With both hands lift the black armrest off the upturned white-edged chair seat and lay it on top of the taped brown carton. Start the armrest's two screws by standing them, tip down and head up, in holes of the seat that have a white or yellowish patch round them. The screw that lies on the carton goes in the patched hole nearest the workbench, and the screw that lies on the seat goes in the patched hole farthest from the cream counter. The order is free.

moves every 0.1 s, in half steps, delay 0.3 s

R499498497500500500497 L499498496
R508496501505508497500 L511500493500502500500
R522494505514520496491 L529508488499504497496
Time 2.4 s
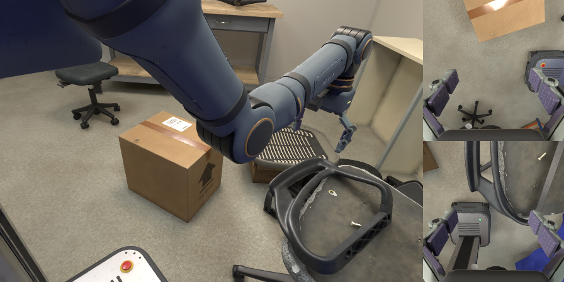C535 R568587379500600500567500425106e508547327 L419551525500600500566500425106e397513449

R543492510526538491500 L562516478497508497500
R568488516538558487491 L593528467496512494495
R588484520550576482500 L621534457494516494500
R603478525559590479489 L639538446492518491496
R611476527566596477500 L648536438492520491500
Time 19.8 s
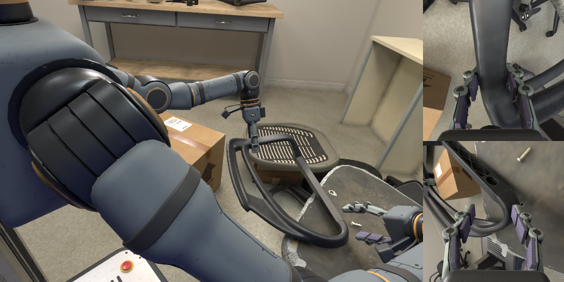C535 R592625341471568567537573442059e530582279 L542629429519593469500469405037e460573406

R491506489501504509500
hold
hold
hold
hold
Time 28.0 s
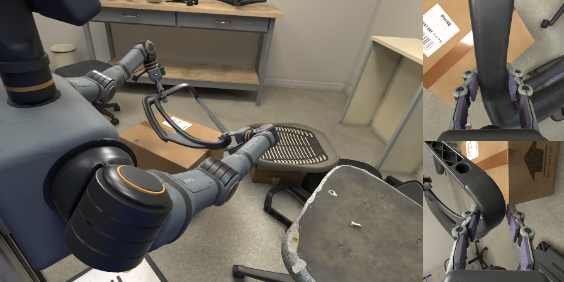C535 R520648456447558562545581462042e505604354 L449632520532594489531479407036e408592449

R497548497e506552500 L502552494e504558499
R497550497e506550500 L502554494e503560499
R497548497e506550500 L504552495e504558499
R497544497e504550499 L503550497e504556499
R497546497e504550499 L503550497e504556499
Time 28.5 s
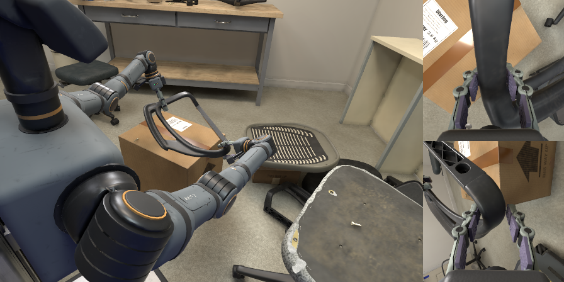C535 R520659456447558562545581462042e505615354 L449643520532594489531479407036e408603449

R497546497e506550500 L501550496e504558499
R497548497e506552500 L502550494e503558499
R497546497e506552500 L502550494e503558499
R497546497e506550500 L504550495e503558499
R497546497e504550499 L503550497e504556499
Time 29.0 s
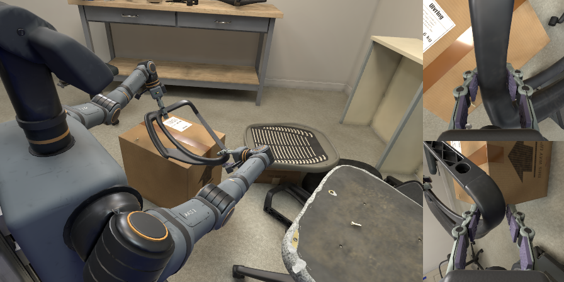C535 R520669456447558562545581462042e505626354 L449654520532594489531479407036e408613449

R497546497e506550500 L503550497e504556499
R497546497e506550500 L503550497e504556499
R497544497e504550499 L503548497e503556499
R497538497e504550499 L503544497e503554499
R497530497e503550499 L503534497e504552499
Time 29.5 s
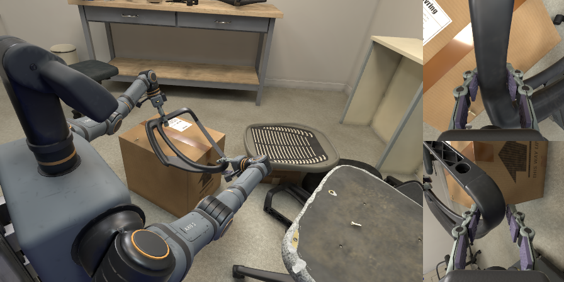C535 R520680456447558562545581462042e505637354 L449665520532594489531479407036e408624449

R499520497e504538499 L501524496e503540499
hold
hold
hold
hold
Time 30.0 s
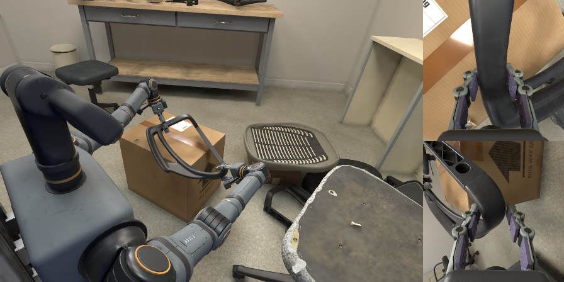C535 R520688456447558562545581462042e505645354 L449672520532594489531479407036e408631449

R497496497
R497498497 L503502497
R497504497 L503506497
R499506497 L503510497
R498508499 L503512497
R498508499 L501512496
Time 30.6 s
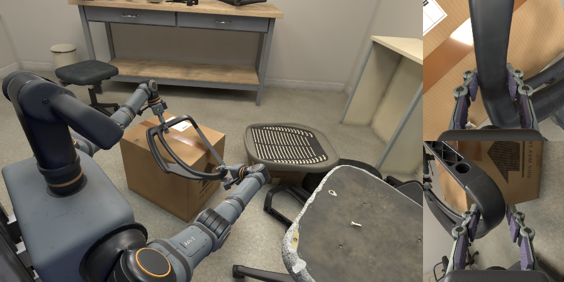C535 R520688456447558562545581462042e505646354 L449673520532594489531479407036e408632449

R496508499 L503514497
R497512497 L503516497
R499496497502500501500 L501496498502500501500
L503492499
R498492499504500501500
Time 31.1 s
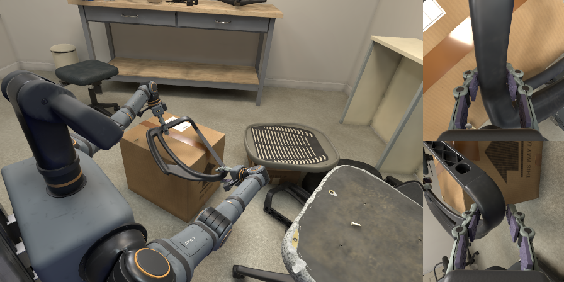C535 R520691456447558562544581461042e506645354 L449675520532594489532478408036e408633449

R499494497501500503500 L501492496
L501494496502502501500
hold
R497494497 L502496494
R497486497499500502500 L498500493501502498500
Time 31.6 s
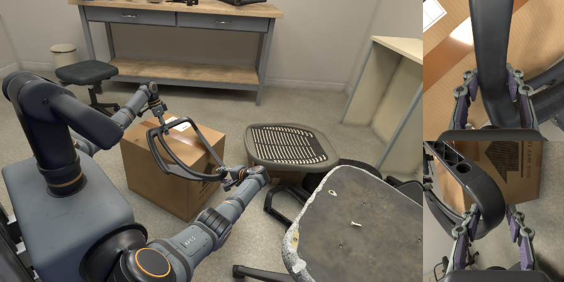C535 R520691457447558562544581462042e505645354 L449675520532594489532479408036e408633449

R497480497496498501500 L494504494497500497500
R494474498492498498500 L488510492494498494500
R494472500490498497500 L486514491492498493500
R494472500490496497500 L484518491490498493500
R496476501490496497500 L484518491490498493500
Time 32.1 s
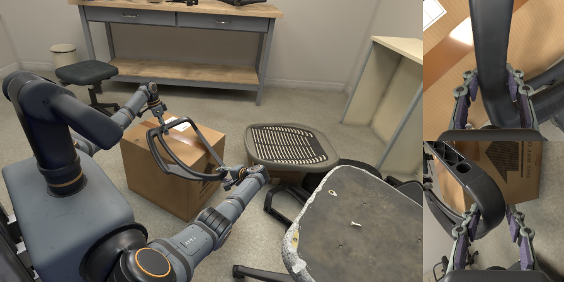C535 R520690457447559561545581462042e505645354 L449676520532594489532478408036e407633449

R496480501492498498500 L487518489491498495500
R496484499494498498500 L489518490493498496500
R496488499 L492514491
R496492499497500501500 L494510492497500497500
hold
